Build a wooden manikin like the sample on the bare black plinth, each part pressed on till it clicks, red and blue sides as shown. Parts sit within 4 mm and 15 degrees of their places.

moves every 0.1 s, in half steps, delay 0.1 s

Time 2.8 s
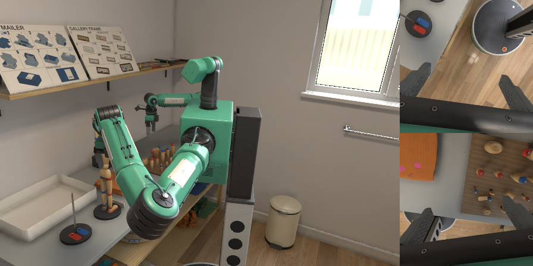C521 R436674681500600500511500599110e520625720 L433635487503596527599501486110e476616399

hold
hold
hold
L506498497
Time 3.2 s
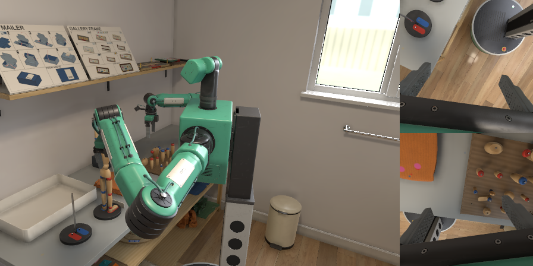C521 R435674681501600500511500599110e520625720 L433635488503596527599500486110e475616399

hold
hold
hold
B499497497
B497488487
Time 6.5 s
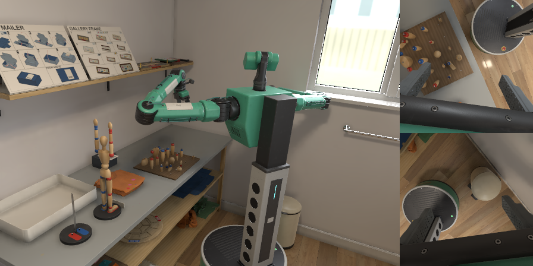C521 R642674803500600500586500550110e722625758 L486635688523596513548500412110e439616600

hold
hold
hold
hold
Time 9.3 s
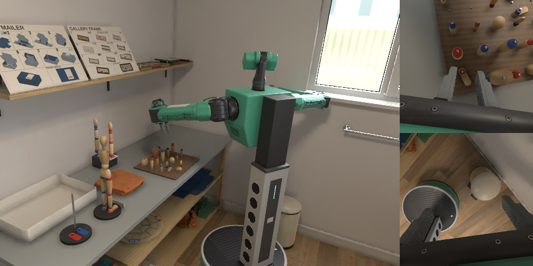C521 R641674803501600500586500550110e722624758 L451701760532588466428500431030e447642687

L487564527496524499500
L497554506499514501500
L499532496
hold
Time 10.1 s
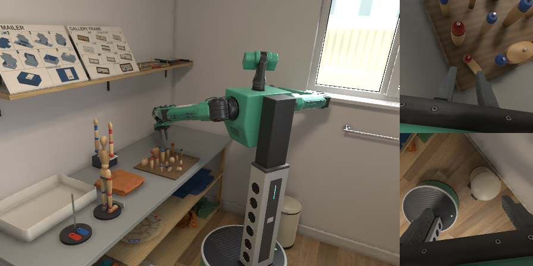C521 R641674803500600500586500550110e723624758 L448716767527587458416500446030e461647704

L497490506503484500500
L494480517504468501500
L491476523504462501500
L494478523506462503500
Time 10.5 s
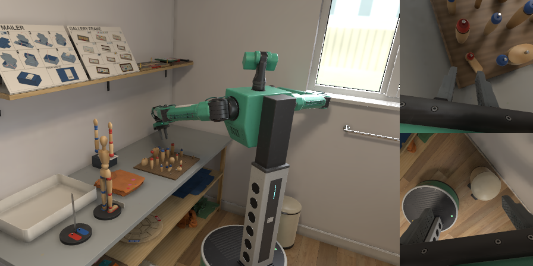C521 R641674803500600500586500550110e723624758 L447714769531587462423500437030e461646704

L494478523504462504500
L493478521504460504500e494484500
L494478523504460504500
L491478520503462506500
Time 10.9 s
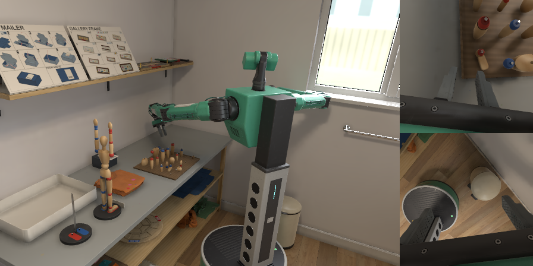C521 R641674803500600500586500550110e723624758 L446710775538589475443500418030e460644704

L491480520501462504500
L490480521501460504500
L491482523501462504500
L491480523503462506500
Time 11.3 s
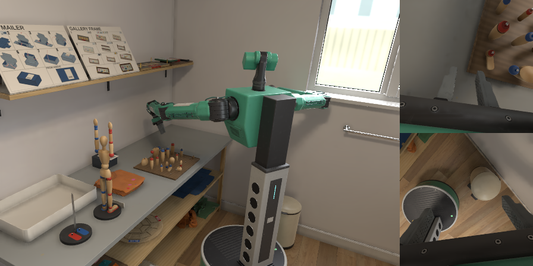C521 R641674803500600500586500550110e723624758 L444706779540591485465500406030e458642702

L491482520501462504500
L491482520501460504500
L491484523501460504500
L490484521501462504500
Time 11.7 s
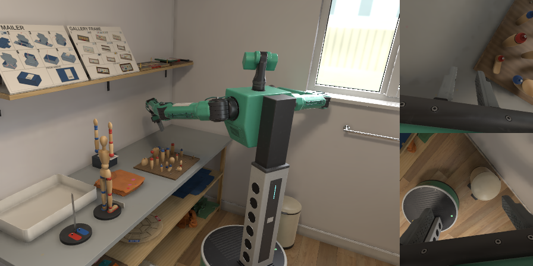C521 R641674803500600500586500550110e723624758 L442702785539592499497500400030e456642700

L493484521500462503500
L491486520500462503500
L491486520500462503500e499490501
L490486521499460504500e501488501
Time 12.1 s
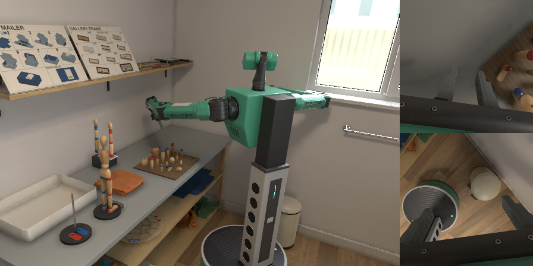C521 R641674803500600500586500550110e723624758 L440700790535593509525500403030e455641699

L490486521499460504500e503490503
L491490520500462503500
L491492520500462503500
L491492520500460503500
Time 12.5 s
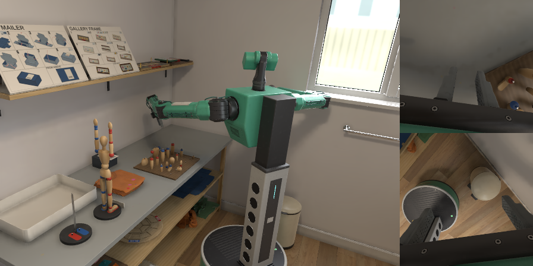C521 R641674803500600500586500550110e723624758 L438697795529594517551500414030e454639698

L493492518499460501500
L493494518499462501500
L493496518499462501500
L493498518499462501500
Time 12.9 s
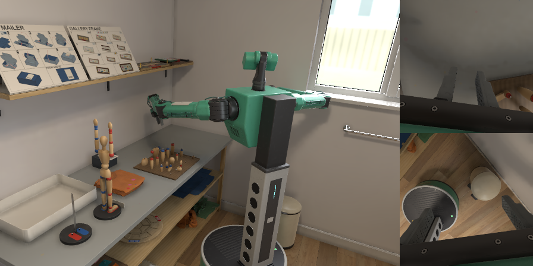C521 R641674803500600500586500550110e723624758 L436696800523595523571499430030e454639699

L494498517499462501500
L496500518500462500500
L494502517500460500500e511494517
L494502517500462500500
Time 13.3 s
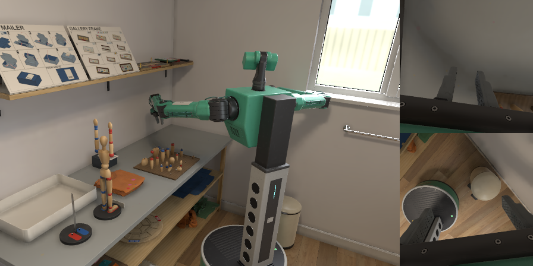C521 R641674803500600500586500550110e723624758 L435696804515595527588499453030e456639701

L496502516501462501500
L497506514500462500500
L497508511500462500500
L499508513500462500500
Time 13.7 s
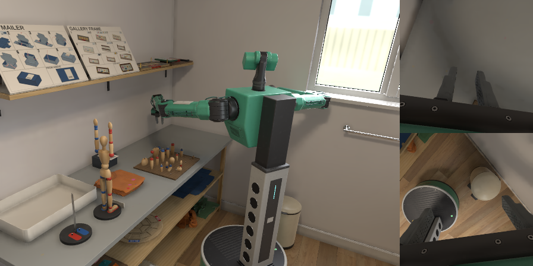C521 R641674803500600500586500550110e723624758 L434698809506595530599499483030e457638703

L497508511501460501500
L497510511501460501500
L500510508503462500500
L501512507503462500500
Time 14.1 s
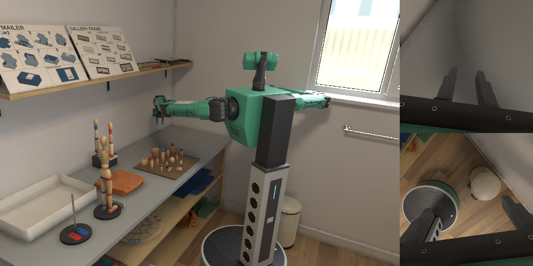C521 R641674803500600500586500550110e723624758 L433700812496595530599500512030e460638706

L500512506503462500500
L501512504501462501500e518496518
L503512503501462501500
L503510503503460500500
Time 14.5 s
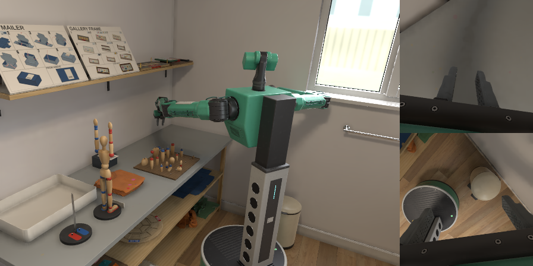C521 R641674803501600500586500550110e723624758 L433703814488595529592500539030e462639708

L503514500503460500500
L503514497503462503500
L506512494503462503500
L506512492501462501500
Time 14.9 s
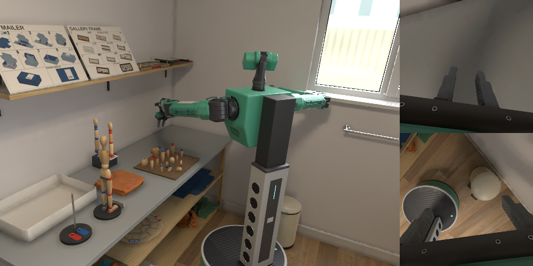C521 R641674803501600500586500550110e722624758 L434706815480594526579499561030e465640710

L507512490501462501500
L506512489503462503500
L507510487503460503500
L509510483503460503500
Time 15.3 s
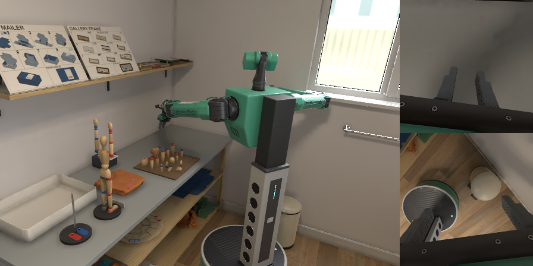C521 R641674803500600500586500550110e723624758 L435709814471594520556500583030e467641712

L509508480501460504500
L509508477500462503500e517500514
L510506476500462503500e516498513
L511504475501462504500
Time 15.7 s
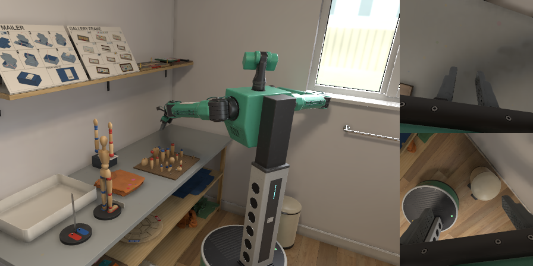C521 R641674803501600500586500550110e723624758 L437711811465593513533500594030e469642713

L513504473501462504500
L513502470500460503500
L513502468500460503500
L511502466500462503500
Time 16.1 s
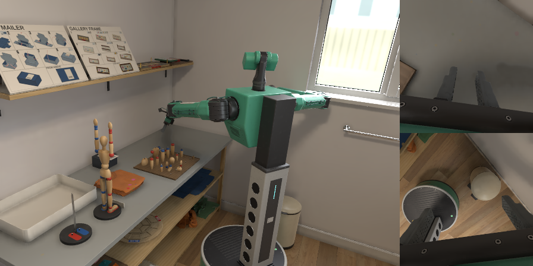C521 R641674803500600500586500550110e722624758 L439713806460592501502500600030e470642714

L513502465500462503500
L514500463499462501500
L514498463499462501500
L514498460500460503500e503500506
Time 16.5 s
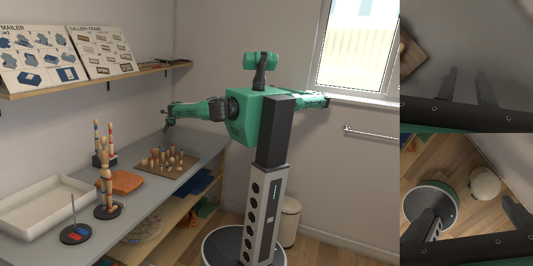C521 R641674803500600500586500550110e722625758 L442714800459591491477500597030e470644714

L516500459499460504500
L517498458497460503500
L517500458499462501500
L517500455499462501500
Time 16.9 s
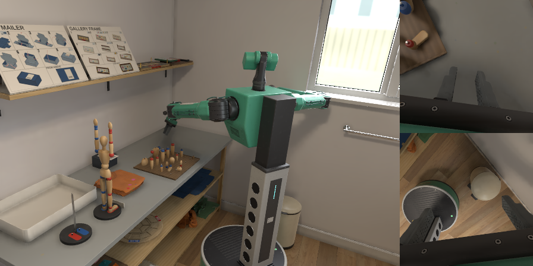C521 R641674803500600500586500550110e722624758 L446714791462590477447500585030e469644713

L517502452497462503500
L517502452496460501500
L519502451496460501500
L517504452496464501500e490508484
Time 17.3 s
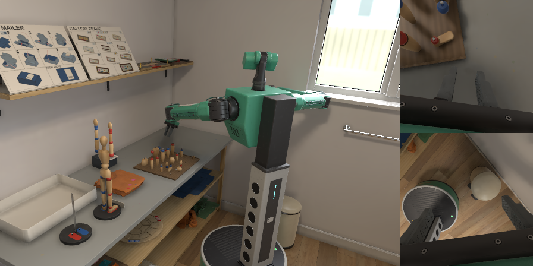C521 R641674803500600500586500550110e722624758 L450714782469588465426500567030e467647710

L510502468499478501500
hold
L500498497
hold
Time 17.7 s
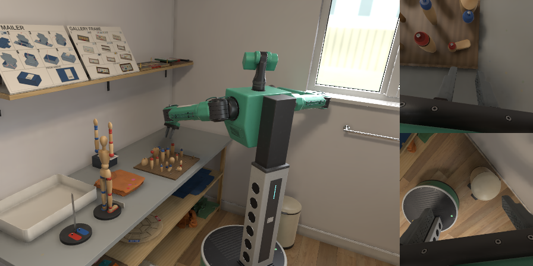C521 R641674803501600500586500550110e722625758 L452715776474588459415500553030e464648707

hold
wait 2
L499498499
hold
hold
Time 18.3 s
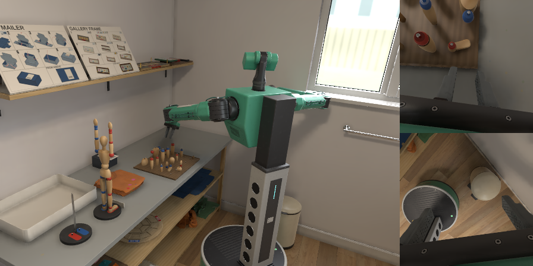C521 R641674803500600500586500550110e722625758 L452715776474588459415500553030e464648707

hold
L507506473500484500500
L514514452497468500500
L510528445497468500500
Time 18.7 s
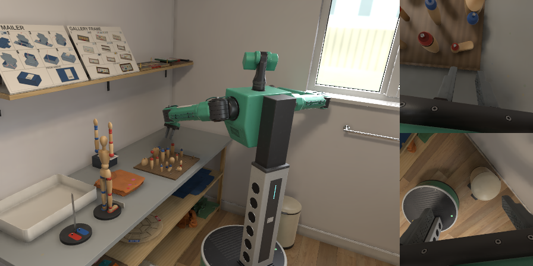C521 R641674803500600500586500550110e722625758 L453715775476588458413500550030e464648706

L507534453499476501500
L502524470
L501508487500496500500
hold
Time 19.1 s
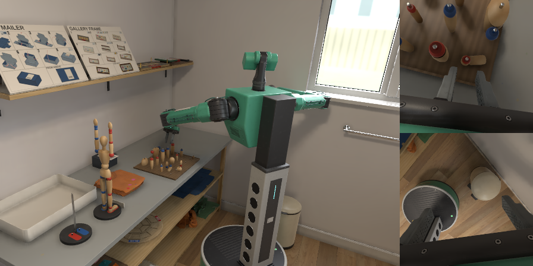C521 R641674803500600500586500550110e722625758 L454721765483587453406500534030e461654700

hold
L494524483
L489548469
L487554465
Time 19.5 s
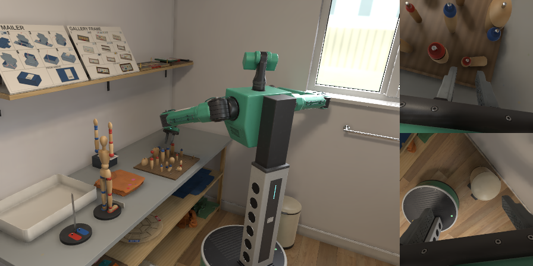C521 R641674803500600500586500550110e722624758 L454725763483587453406500533030e460654699

L490540473e499512490
L494530480
L496522484
hold
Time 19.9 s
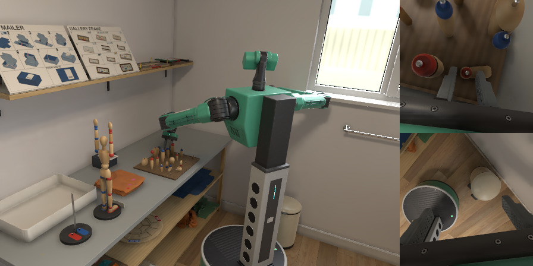C521 R641674803500600500586500550110e722624758 L452733759483587453406500533030e459658696

L499502496
L499498499500502500470
hold
L500498497
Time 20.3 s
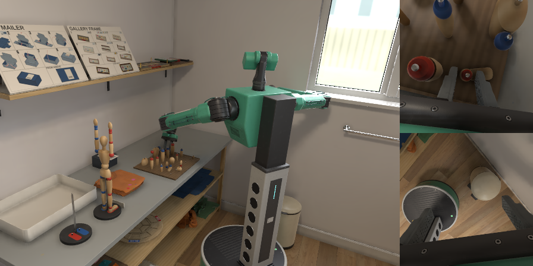C521 R641674803500600500586500550110e722624758 L452734758483587453406500534018e459659695

hold
hold
hold
L499482499
L497466497
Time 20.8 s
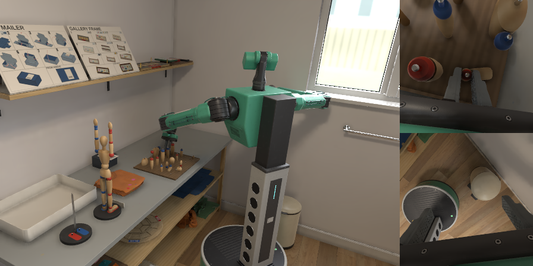C521 R641674803500600500586500550110e722624758 L452734758483587453406500534016e459659695

L487450501501506499500
L477444503501516499500
L463448506501526499500
L455460508501534499500
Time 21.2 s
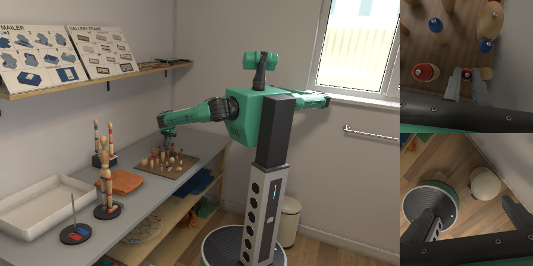C521 R641674803500600500586500550110e722624758 L448724759480587455409500541016e456655693

L450472507501540499500
L452480506503540500500e482474490
L455484503503540500500
L456484498501538499500
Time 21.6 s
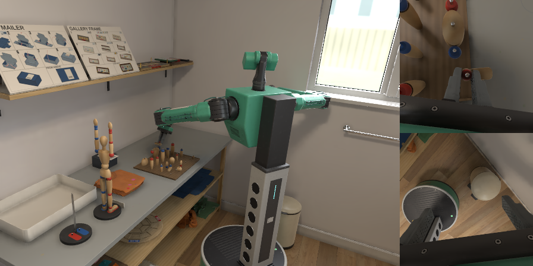C521 R641674803500600500586500550110e722624758 L438719761469588464424500565016e452649691

L459486496501538499500
L462488493501538499500
L466488489501540499500
L470488484501540499500
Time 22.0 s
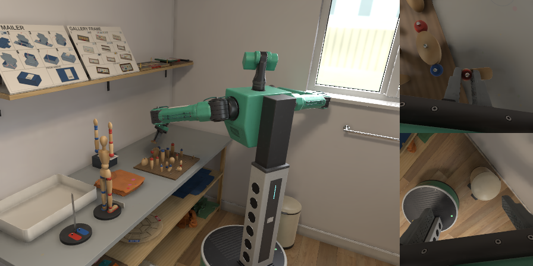C521 R641674803500600500586500550110e723624758 L430716760461588474445500584016e447646685

L475486477501538499500e473480456
L480484469501538499500
L487482459500538500500
L494480452500538500500
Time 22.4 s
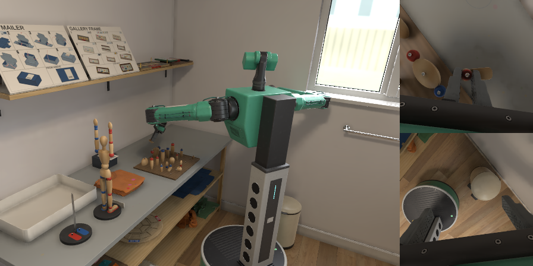C521 R641674803500600500586500550110e722624758 L425713755456589487471500596016e441642675

L503476443500538500500
L510474434500540500500
L520474421500540500500e478472404
L529474415500538500500e482470397
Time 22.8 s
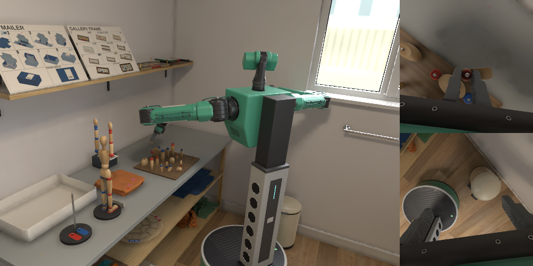C521 R641674803500600500586500550110e722624758 L426709743454589500500500600016e435637657

L537472410500538500500e489472395
L544474405500538500500e496474391
L551476410501538501500e503476395
L555480414500538503500e507476400
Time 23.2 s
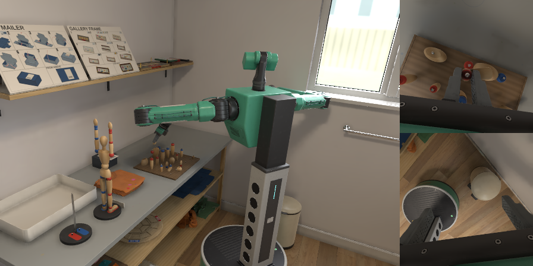C521 R641674802500600500586500550110e722625758 L435703724455588514528499596016e432631634

L560486421500538503500
L561492431501538501500
L561500442501538501500
L557502455503536503500
